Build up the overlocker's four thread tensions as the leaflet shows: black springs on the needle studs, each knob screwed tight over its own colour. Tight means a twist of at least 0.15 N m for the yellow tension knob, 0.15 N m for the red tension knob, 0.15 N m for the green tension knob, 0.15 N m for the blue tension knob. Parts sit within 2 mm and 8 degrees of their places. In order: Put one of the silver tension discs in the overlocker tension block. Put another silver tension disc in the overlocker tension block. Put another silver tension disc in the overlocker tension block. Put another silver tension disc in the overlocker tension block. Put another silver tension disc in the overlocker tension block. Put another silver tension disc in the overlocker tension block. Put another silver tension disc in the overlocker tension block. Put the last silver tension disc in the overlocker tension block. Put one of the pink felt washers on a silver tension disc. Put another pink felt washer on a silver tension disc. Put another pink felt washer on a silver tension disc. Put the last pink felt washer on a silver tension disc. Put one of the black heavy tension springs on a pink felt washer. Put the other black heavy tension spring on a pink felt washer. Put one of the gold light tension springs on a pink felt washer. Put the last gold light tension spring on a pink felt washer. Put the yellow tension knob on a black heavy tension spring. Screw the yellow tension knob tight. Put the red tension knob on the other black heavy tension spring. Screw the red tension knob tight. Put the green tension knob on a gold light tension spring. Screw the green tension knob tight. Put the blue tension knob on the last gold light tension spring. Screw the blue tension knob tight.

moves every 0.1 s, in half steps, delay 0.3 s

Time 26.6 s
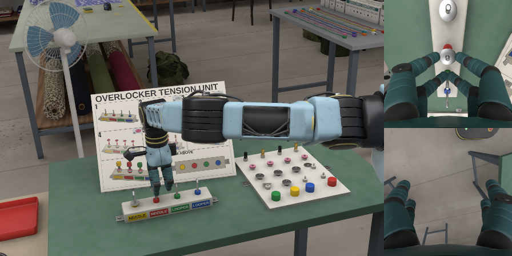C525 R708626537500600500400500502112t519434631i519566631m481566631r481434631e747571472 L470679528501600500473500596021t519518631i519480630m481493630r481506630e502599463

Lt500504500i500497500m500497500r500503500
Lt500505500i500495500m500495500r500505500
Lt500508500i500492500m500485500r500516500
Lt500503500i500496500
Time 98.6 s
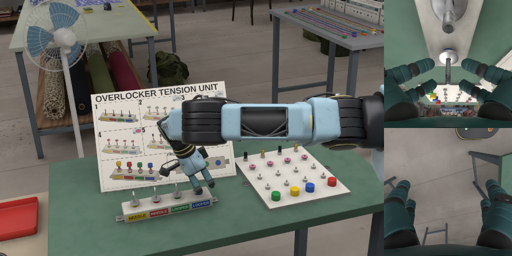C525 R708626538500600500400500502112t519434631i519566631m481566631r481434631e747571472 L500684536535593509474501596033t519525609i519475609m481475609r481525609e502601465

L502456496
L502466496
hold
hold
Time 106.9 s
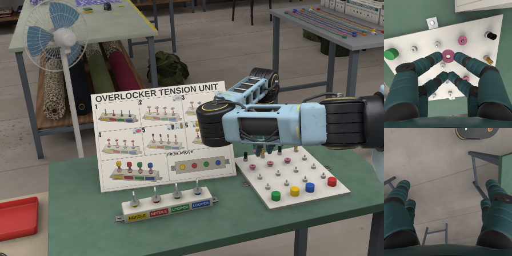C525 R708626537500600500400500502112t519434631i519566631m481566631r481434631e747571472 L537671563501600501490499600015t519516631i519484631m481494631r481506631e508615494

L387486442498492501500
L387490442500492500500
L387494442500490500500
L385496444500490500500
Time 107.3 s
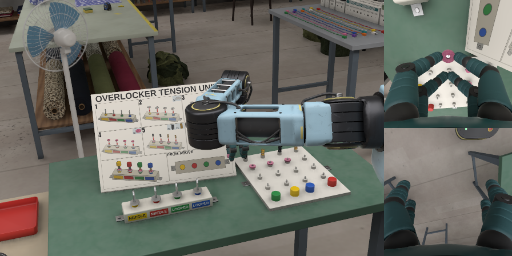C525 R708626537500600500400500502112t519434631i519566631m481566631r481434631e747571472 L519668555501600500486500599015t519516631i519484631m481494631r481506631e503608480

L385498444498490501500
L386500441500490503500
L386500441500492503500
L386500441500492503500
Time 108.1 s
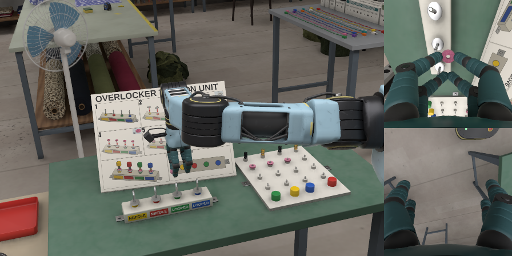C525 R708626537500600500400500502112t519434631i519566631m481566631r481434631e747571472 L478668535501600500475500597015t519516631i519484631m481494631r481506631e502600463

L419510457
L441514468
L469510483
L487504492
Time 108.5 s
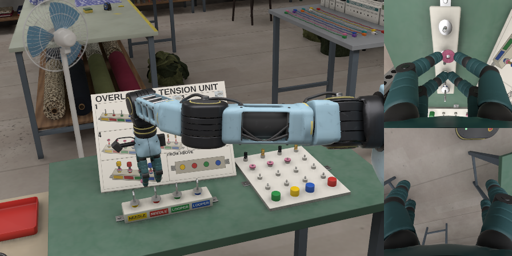C525 R708626537500600500400500502112t519434631i519566631m481566631r481434631e747571472 L460669525501600500473500596015t519516631i519484631m481494631r481506631e502600463

hold
hold
hold
hold
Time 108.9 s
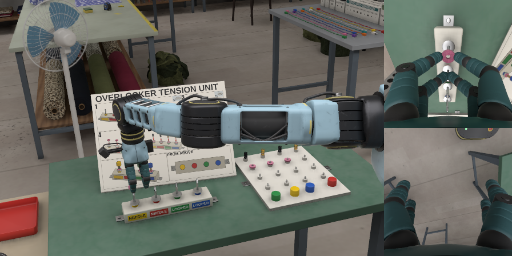C525 R708626538500600500400500502112t519434631i519566631m481566631r481434631e747571472 L455671523500600500473500596015t519516631i519484631m481494631r481506631e502601464

hold
L504498499
hold
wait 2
L502502496
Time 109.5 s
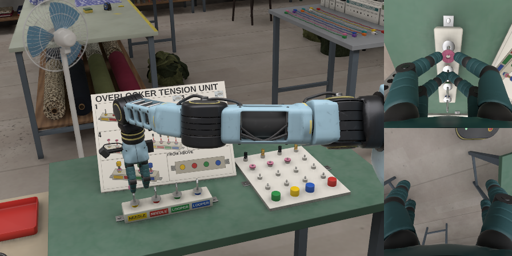C525 R708626538500600500400500502112t519434631i519566631m481566631r481434631e747571472 L456671524500600500473500596015t519516631i519484631m481494631r481506631e502601464

L503508498
L503512498
L502512499
L500510497
L502512499
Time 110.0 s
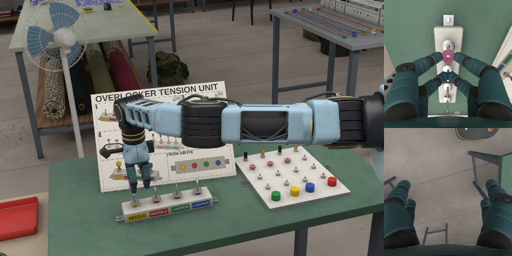C525 R708626537500600500400500502112t519434631i519566631m481566631r481434631e747571472 L456672524500600500473500596015t519516631i519484631m481494631r481506631e502601464

L502518499
L502528499
L503532498
L503532498t500497499i500506498m500504498r500496498
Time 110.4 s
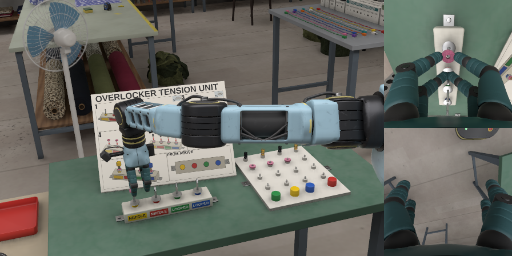C525 R708626538500600500400500502112t519434631i519566631m481566631r481434631e747571472 L456674524500600500473500596015t519516631i519484631m481494631r481506631e502602465

L502524496t500499500i500502500m500501500r500499500
L500516497t500501500i500499500m500499500r500501500
Lt500503500i500497500m500497500r500503500
Lt500505500i500495500m500495500r500505500
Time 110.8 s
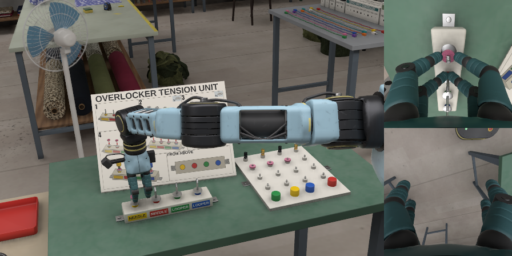C525 R708626538500600500400500502112t519434631i519566631m481566631r481434631e747571472 L456680523500600500473500596016t519516631i519484631m481494631r481507631e502603466

Lt500508500i500492500m500487500r500513500
Lt500508500i500496500m500488500r500512500
Lt500501500i500499500
L502494499t500497500m500495500r500505500
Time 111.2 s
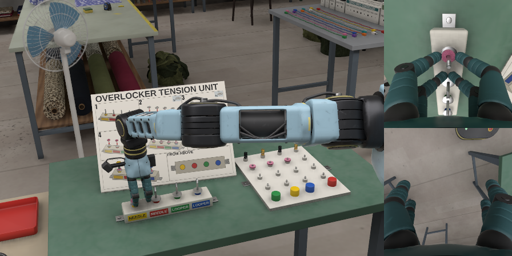C525 R708626537500600500400500502112t519434631i519566631m481566631r481434631e747571472 L456681523500600500473500596026t519522631i519480631m481488631r481512631e502603467

L502480499
L503460498
L507430500
L515412504
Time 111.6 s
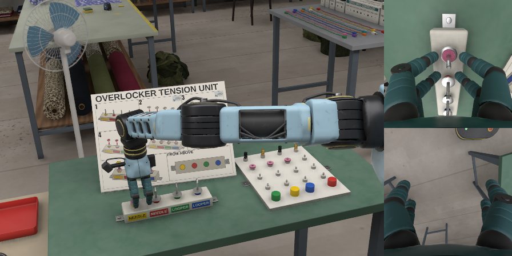C525 R708626538500600500400500502112t519434631i519566631m481566631r481434631e747571472 L456681524500600500473500596028t519523631i519478631m481479631r481521631e502603466

L546424521500502500500
L580454537500504500500
L606482550499508498500
L614496555499508498500
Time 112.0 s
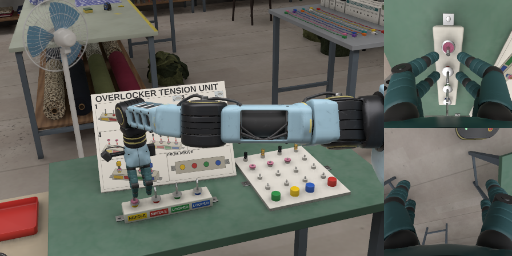C525 R708626537500600500400500502112t519434631i519566631m481566631r481434631e747571472 L457669524500600500473500596027t519521631i519479631m481479631r481521631e502600463

L618502557499508498500
L618504557502508499500
L619506556500510497500
L618504557500510497500
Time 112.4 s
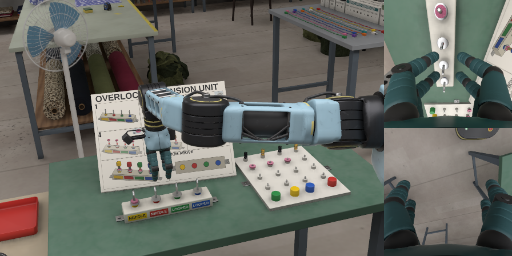C525 R708626538500600500400500502112t519434631i519566631m481566631r481434631e747571472 L475666533499600500477500597027t519521631i519479631m481479631r481521631e502599463

L618504557499510498500
L618504557502510499500
L617508555502510499500
L615510554502508499500
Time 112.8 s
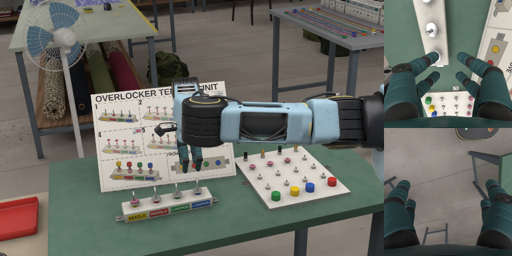C525 R708626537500600500400500502112t519434631i519566631m481566631r481434631e747571472 L495667544500600500483500598027t519521631i519479631m481479631r481521631e502602469

L614514555500508500500
L614516555500508500500e518538578
L615520556502510499500
L614520555502510499500
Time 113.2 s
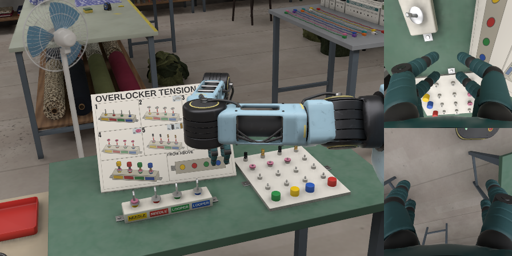C525 R708626537500600500400500502112t519434631i519566631m481566631r481434631e747571472 L518669555499600500489500599027t519521631i519479631m481479631r481521631e503609480

L614522555502510499500
L614522555502508499500
L614522555502508499500
L613522553502510499500
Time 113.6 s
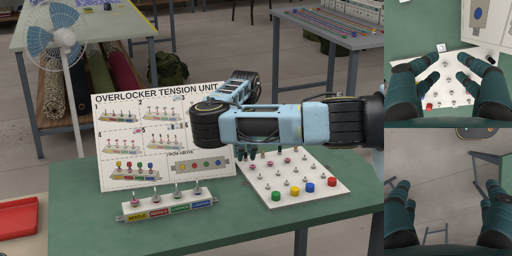C525 R708626538500600500400500502112t519434631i519566631m481566631r481434631e747571472 L538672566500600500494500600027t519521631i519479631m481479631r481521631e508616495

L610520553502510499500
L605520549502510499500
L587516541
L566512532502506499500
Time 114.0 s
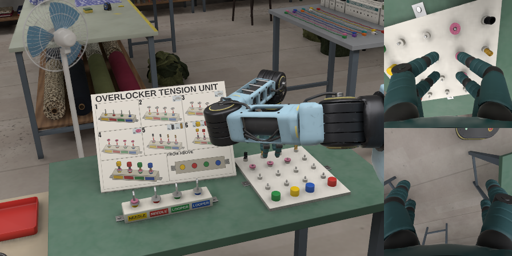C525 R708626538500600500400500502112t519434631i519566631m481566631r481434631e747571472 L556676574500600500499500600027t519521631i519479631m481479631r481521631e519622510

L537506518
hold
hold
hold
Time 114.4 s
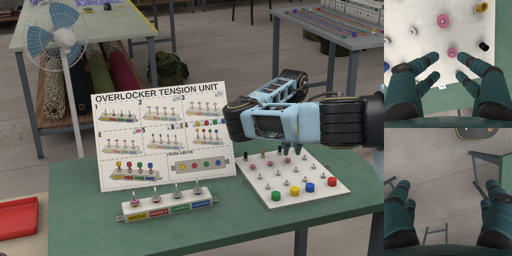C525 R708626538500600500400500502112t519434631i519566631m481566631r481434631e747571472 L572679582500600499504501600027t519521631i519479631m481479631r481521631e528624519

hold
hold
hold
hold
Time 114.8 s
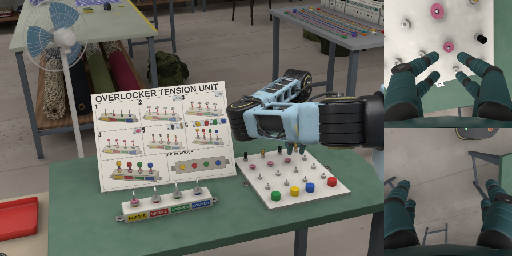C525 R708626538500600500400500502112t519434631i519566631m481566631r481434631e747571472 L572679582501600500504500600027t519521631i519479631m481479631r481521631e528625519

L496500498
hold
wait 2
L500512497
L500528497500500503500
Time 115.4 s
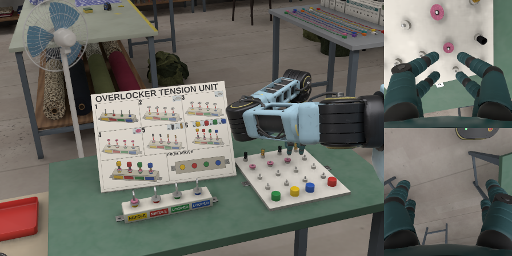C525 R708626538500600500400500502112t519434631i519566631m481566631r481434631e747571472 L571679582501600500504500600027t519521631i519479631m481479631r481521631e528625519

L500540497
L500544500t500496500i500506500m500505500r500495500
L500536500
L499526498t500496500m500505500r500495500
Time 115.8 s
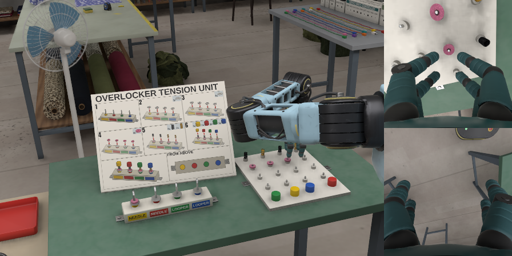C525 R708626538500600500400500502112t519434631i519566631m481566631r481434631e747571472 L572684582499600500504500600027t519521631i519479631m481479631r481521631e529626519

Lt500496500i500506500m500505500r500495500
L499504498502500499500t500496500i500506500m500505500r500495500
L499502498t500501500i500501500m500505500r500495500
Li500500499m500505500r500495500
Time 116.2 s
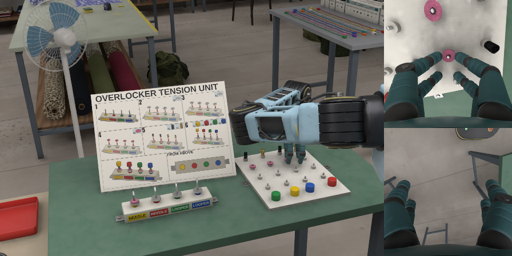C525 R708626538500600500400500502112t519434631i519566631m481566631r481434631e747571472 L572689583499600500504500600017t519517631i519484631m481484631r481516631e530628519

Lm500505500r500495500
Lm500505500r500495500
L500500497m500505500r500495500
Lm500503500r500497500
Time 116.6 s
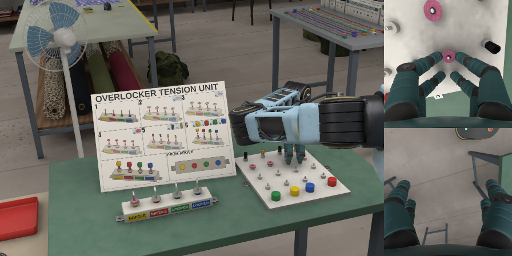C525 R708626537500600500400500502112t519434631i519566631m481566631r481434631e747571472 L571689583500600500504500600018t519518631i519484631m481490631r481510631e530628518

Lt500496499i500506498m500504498r500496498
Lt500495499i500507498m500505497r500495497
Li500508498m500506497r500494497
L499496498
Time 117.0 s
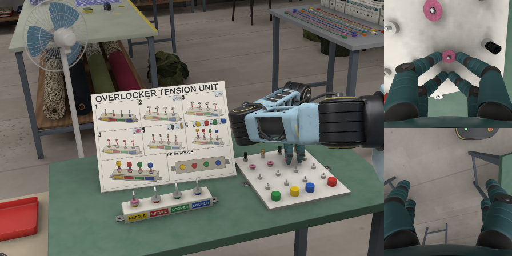C525 R708626538500600500400500502112t519434631i519566631m481566631r481434631e747571472 L572689582500600500504500600017t519518631i519484631m481493631r481507631e530628518

L499482498
L496464498
L483440490500498500500
L466428480500496500500
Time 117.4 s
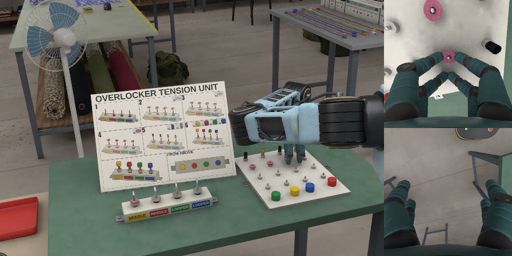C525 R708626538500600500400500502112t519434631i519566631m481566631r481434631e747571472 L572688582500600500504500600015t519517631i519486631m481494630r481506630e529628518

L438438463500492500500
L412458451500490500500
L397472443497490500500
L391478442497490500500
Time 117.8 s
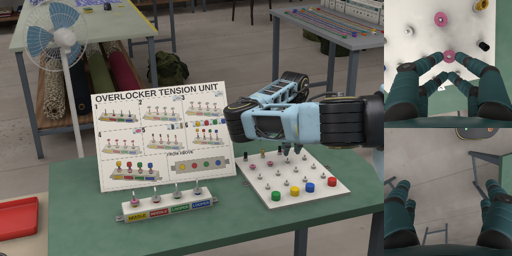C525 R708626538500600500400500502112t519434631i519566631m481566631r481434631e747571472 L565677579500600501501499600015t519517631i519486631m481494630r481506630e524624515

L393480441497488500500
L393480441498488501500
L392478439498488501500
L392478439498490501500
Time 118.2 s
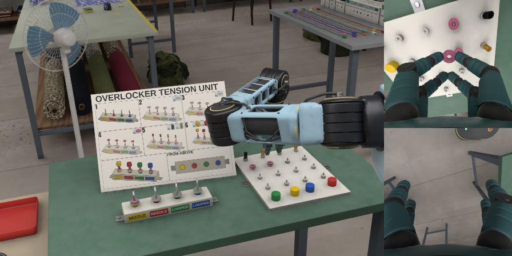C525 R708626537500600500400500502112t519434631i519566631m481566631r481434631e747571472 L548673570500600501495499600015t519517631i519486631m481494630r481506630e512619502

L393480441498490501500
L393480441500490500500
L393484441500488500500
L393486441498488501500
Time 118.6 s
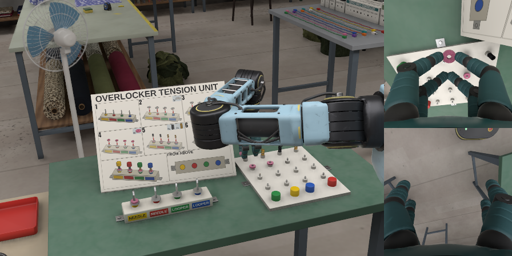C525 R708626537500600500400500502112t519434631i519566631m481566631r481434631e747571472 L529670560500600500489500599015t519517631i519486631m481494630r481506630e505612487

L394492440498488501500
L393496441498490501500
L394498440500490500500
L393498441500490500500e500482451
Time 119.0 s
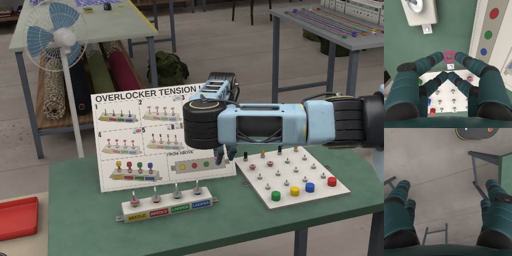C525 R708626537500600500400500502112t519434631i519566631m481566631r481434631e747571472 L510667550500600500482500598015t519517631i519486631m481494630r481506630e502605473

L393498441500490500500e503482459
L394500440498492501500e503488466
L398502442
L406506446
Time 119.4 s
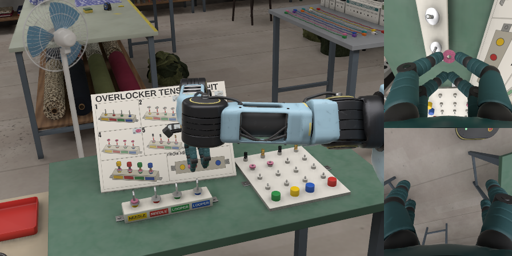C525 R708626537500600500400500502112t519434631i519566631m481566631r481434631e747571472 L491667539501600500476500597015t519517631i519486631m481494630r481506630e502600464

L425510455
L445512467
L470510482
L489504491
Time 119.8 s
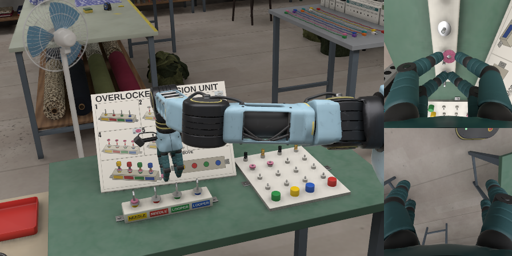C525 R708626537500600500400500502112t519434631i519566631m481566631r481434631e747571472 L473669529501600500474501597015t519517631i519486631m481494630r481506630e503598461

hold
hold
hold
hold
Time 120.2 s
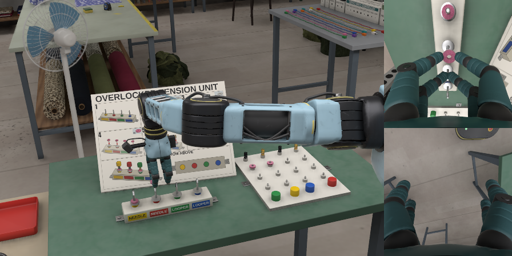C525 R708626538500600500400500502112t519434631i519566631m481566631r481434631e747571472 L470670528500600500474500597015t519517631i519486631m481494630r481506630e503598460

hold
L503498498
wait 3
L503506498502498499500
L502512496
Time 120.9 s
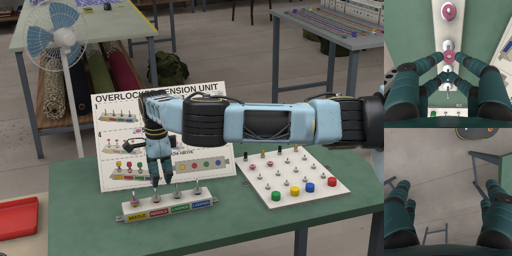C525 R708626538500600500400500502112t519434631i519566631m481566631r481434631e747571472 L470670528500600499474500597015t519517631i519486631m481494630r481506630e503598460

L502514496
L502512496
L502512499
L502512499
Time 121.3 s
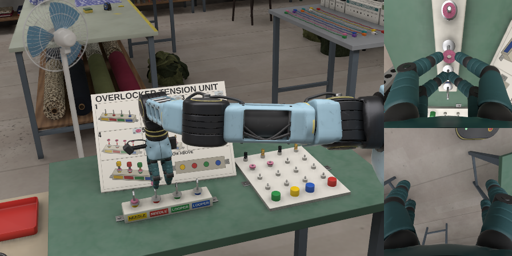C525 R708626538500600500400500502112t519434631i519566631m481566631r481434631e747571472 L470672527500600500473500596015t519517631i519486631m481494630r481506630e503598460

L502520499
L502526499
L502532499
L502532499i500505498m500504498r500496498
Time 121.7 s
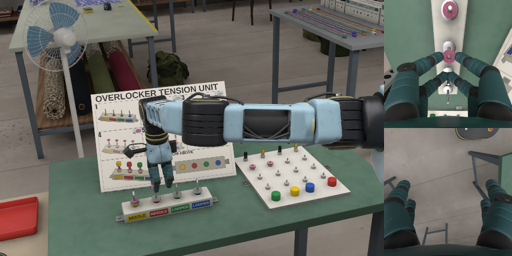C525 R708626538500600500400500502112t519434631i519566631m481566631r481434631e747571472 L470674527500600500473500596015t519517631i519486631m481494630r481506630e503599461

L503526498t500499500i500502500m500501500r500499500
L502516496t500501500i500499500m500499500r500501500
Lt500504500i500497500m500497500r500503500
L502500499t500505500i500495500m500495500r500505500
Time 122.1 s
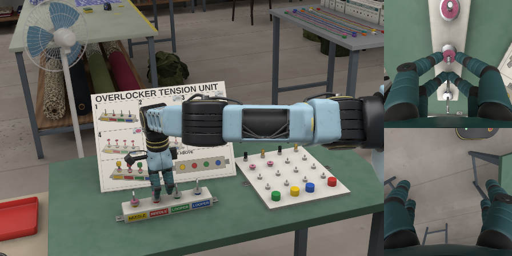C525 R708626538500600500400500502112t519434631i519566631m481566631r481434631e747571472 L470681527500600500473500596016t519518631i519485631m481493631r481507631e502600463

Lt500508500i500493500m500487500r500513500
Lt500504500i500495500
Lt500499500
L500496497m500495500r500505500
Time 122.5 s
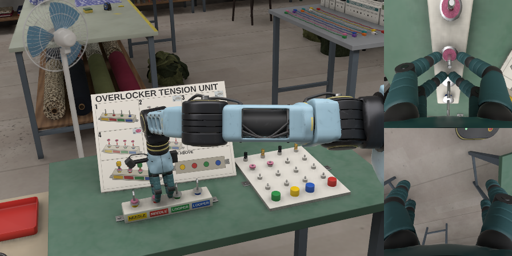C525 R708626537500600500400500502112t519434631i519566631m481566631r481434631e747571472 L471681527500600500473500596028t519524631i519480631m481486631r481514631e502600463

L500482497
L502462499
L504434499
L512416504
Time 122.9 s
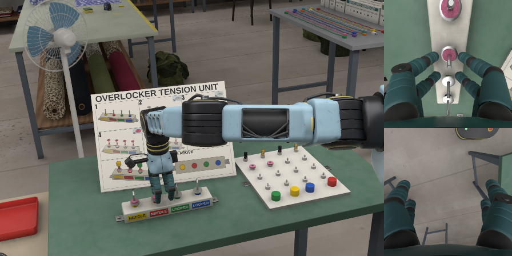C525 R708626538500600500400500502112t519434631i519566631m481566631r481434631e747571472 L470680527500600500473500596028t519522631i519478631m481479631r481521631e502600462

L540426519500502500500
L571450538500504500500e498508504
L594478554500508500500e497514517
L603494560500510500500
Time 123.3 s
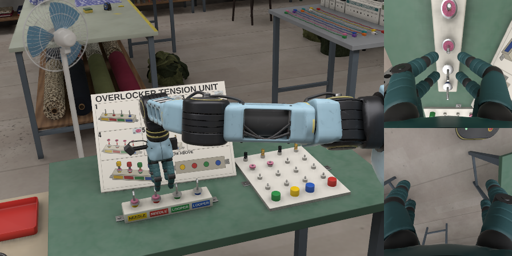C525 R708626537500600500400500502112t519434631i519566631m481566631r481434631e747571472 L474667529500600501474499596028t519522631i519478631m481478631r481522631e503597460

L606504560500512500500
L607506559500512500500
L607506559500512497500
L607506559500510497500
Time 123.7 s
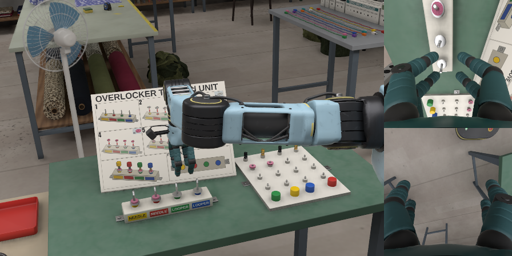C525 R708626538500600500400500502112t519434631i519566631m481566631r481434631e747571472 L492666540499600500480500598028t519522631i519478631m481478631r481522631e502600464

L607508559502510499500
L606512560500510500500
L606516560500512500500
L606520560502512499500e519538579
